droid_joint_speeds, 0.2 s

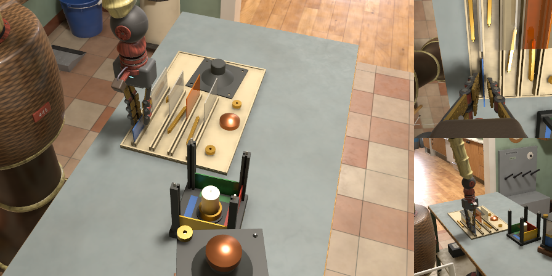R joints -16 15 44 107 0 14 -85, 436 114 62, 1 0 -100, 98 18 1, 17. Torso joints 325. Base. Camera 977 -569 881, -31 62 -72, 88 47 2

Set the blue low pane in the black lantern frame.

[0.00, 0.01, 0.00, -0.01, -0.01, 0.01, 0.00, 1.00, 0.000, 0.000, 0.000, 0.00]
